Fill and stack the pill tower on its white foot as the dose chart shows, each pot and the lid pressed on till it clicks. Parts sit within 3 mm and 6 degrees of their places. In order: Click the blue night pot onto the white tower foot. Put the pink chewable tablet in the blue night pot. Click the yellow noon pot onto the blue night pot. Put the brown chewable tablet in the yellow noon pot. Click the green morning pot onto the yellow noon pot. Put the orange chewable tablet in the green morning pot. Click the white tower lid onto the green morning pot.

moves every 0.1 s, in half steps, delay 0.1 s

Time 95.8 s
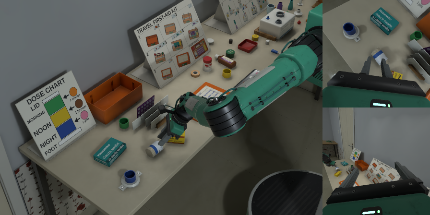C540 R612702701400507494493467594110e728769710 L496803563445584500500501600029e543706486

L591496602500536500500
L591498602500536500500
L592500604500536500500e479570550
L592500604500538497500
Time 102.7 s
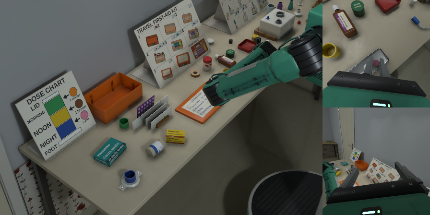C540 R613703702400506494493467594110e728769710 L611816691497585552600500505019e551767589

L410472402500474500500e452486399
L406480400500472500500e458486390
L405484398500468500500e464480388
L407486397500466500500e470474389
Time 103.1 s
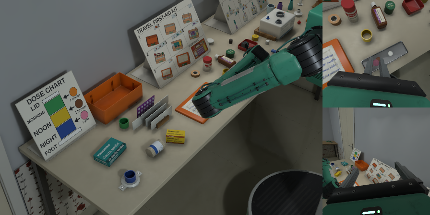C540 R612702702400506494493467594110e728769710 L590808668487585551597500525019e541763567

L407488397498466501500e474468388
L407490397498466501500
L407492397500464500500
L407494397500462500500
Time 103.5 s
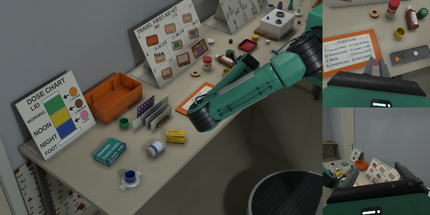C540 R612702702400506494493467594110e728769710 L570805646474585546587500549019e535756542

L407494397498462501500
L408496396498462501500
L408496396500462500500
L409496398500462500500
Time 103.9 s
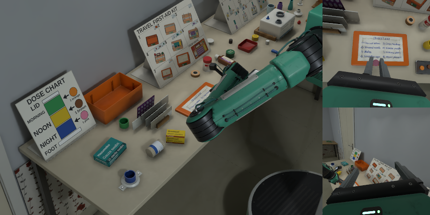C540 R612702702400506494493467594110e728769710 L549804623463585536570500572019e534744519

L409496398498462501500
L409498398498462501500
L410498395500460500500
L411498396501462502500
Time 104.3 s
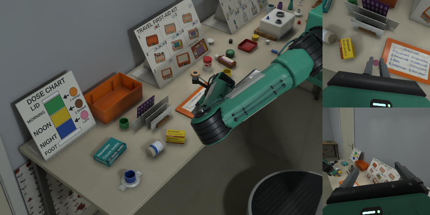C540 R612702701400507494493467594110e727769710 L528804601454585524546500589019e536728501

L411500396498462501500
L411502396498464501500
L411502396500464500500
L413502395500466500500
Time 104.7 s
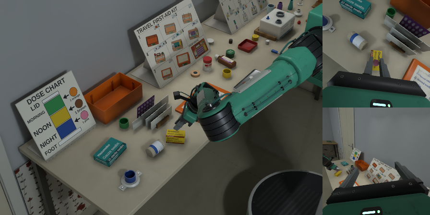C540 R612702701400507494493467594110e727769710 L508804578448585510519500598019e540714490

L414504397500466500500
L412506398500468500500
L413506400498470501500
L415508399498470501500
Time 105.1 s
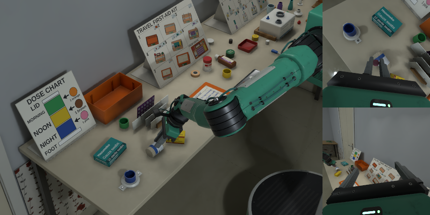C540 R612702701400507494493467594110e727769710 L488806555448585497493499600019e543705486

L420512402500472500500
L429512415500478500500
L444510432498484501500
L462508454498490501500
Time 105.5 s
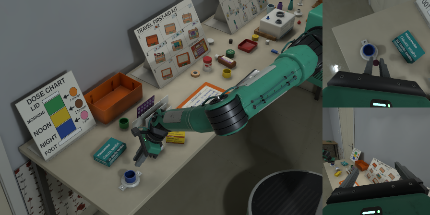C540 R612702701400507494493467594110e727769710 L470808534450586486473500596019e544703485

L476504470500494503500
L491500487501496502500
hold
L503498500
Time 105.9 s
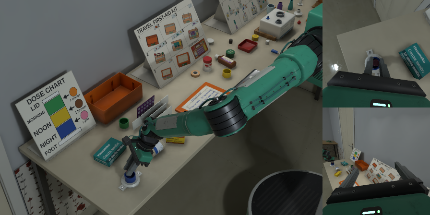C540 R612702701400507494493467594110e727769710 L463810526450585483467499594019e543705485

hold
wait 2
L504496499
L506496501
hold
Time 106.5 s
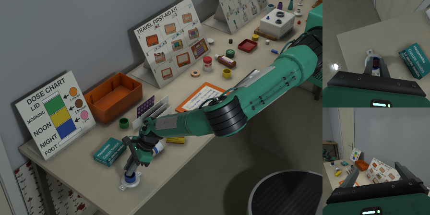C540 R612702701400507494493467594110e727769710 L464810526450585483467499594019e543705485

L504496502
hold
hold
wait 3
L502502499
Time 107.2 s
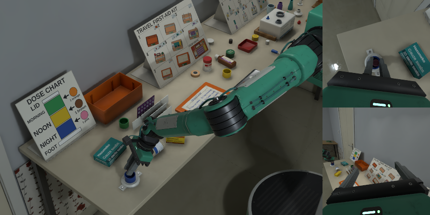C540 R612702701400507494493467594110e727769710 L464810527450585483467499594019e544705485

L500508500500500500510
hold
hold
hold
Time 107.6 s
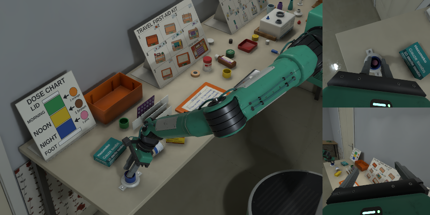C540 R612702701400507494493467594110e727769710 L463812527451585483467499594029e543706486

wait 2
L502498499498500501511
hold
L503496500500500500500
hold
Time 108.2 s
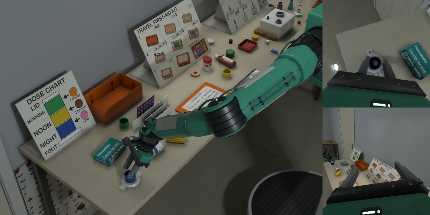C540 R612702701400507494493467594110e727769710 L463812527450585483467500594040e543706486

L509496489
L520498466
L522498462
L514498482
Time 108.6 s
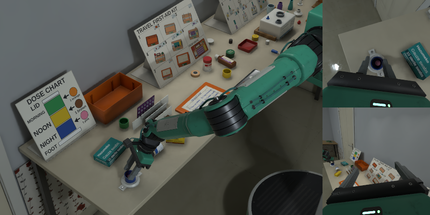C540 R612702701400507494493467594110e727769710 L465811523450585483467500594040e544703485

L505508497
L503522500
L503522500
hold
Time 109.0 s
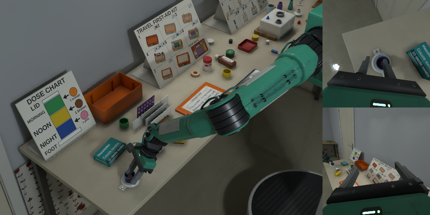C540 R612702701400507494493467594110e727769710 L467814521450585483467500594040e544703485

hold
L503496500
hold
L500500500
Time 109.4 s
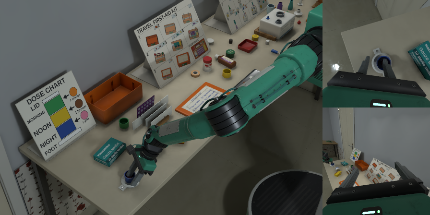C540 R612702701400507494493467594110e727769710 L467815521450585483467500594040e544704485

L502504499
L503508500
L503510500
L503496500
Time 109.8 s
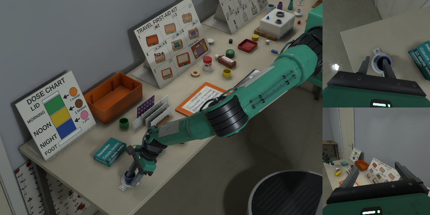C540 R612702701400507494493467594110e727769710 L467816521450585483467500594039e544705485

hold
hold
hold
hold
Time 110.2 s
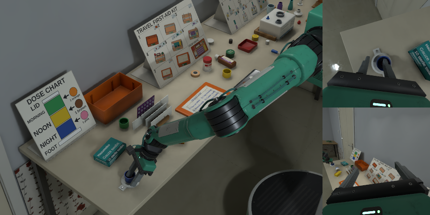C540 R612702701400507494493467594110e727770710 L466816521450585483467500594040e544705485

hold
L503498498
L505498497
L507498495
L505498497
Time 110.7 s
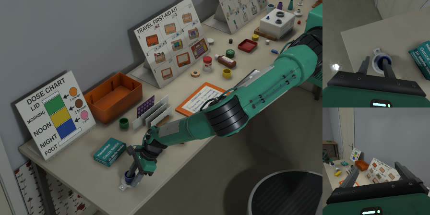C540 R612702701400507494493467594110e727769710 L467816521450585483467500594040e544704485

hold
hold
L502490499
L503482500
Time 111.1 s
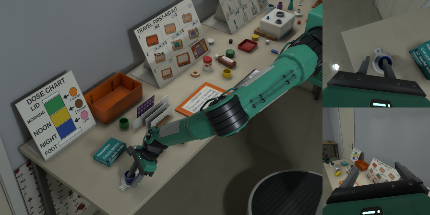C540 R612702701400507494493467594110e727769710 L467816520450585483467500594040e544704485

L503474500
L501472504
L489480525
L478488545
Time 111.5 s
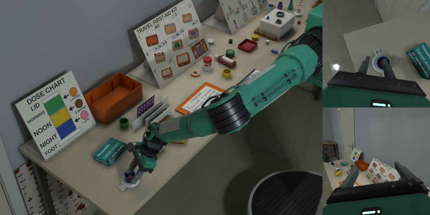C540 R612702701400507494493467594110e727769710 L467811521450585483467500594040e545701484

L484494533
L497496512
hold
hold
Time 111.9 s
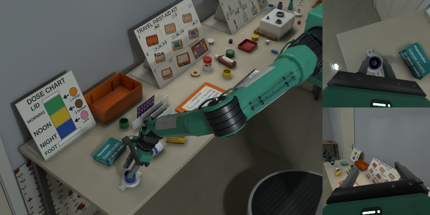C540 R612702701400507494492467594110e727769710 L464811527451585483467500594040e543705486

hold
hold
hold
L511488509
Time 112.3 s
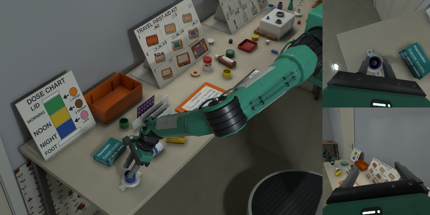C540 R612702701400507494493467594110e727769710 L464811527450585483467500594040e543705486

L523478525500502500500
L541474554500510500500
L559480579500516500500
L568486594500522500500
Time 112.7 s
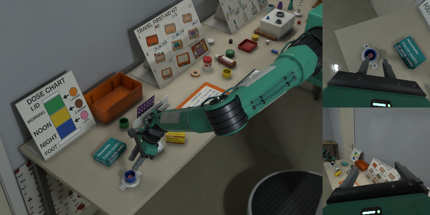C540 R612702701400507494493467594110e728769710 L470807535450585485472500596040e544704485

L572490604500524500518
L571494606500526500500
L571496606500528500500
L574496607500532500500
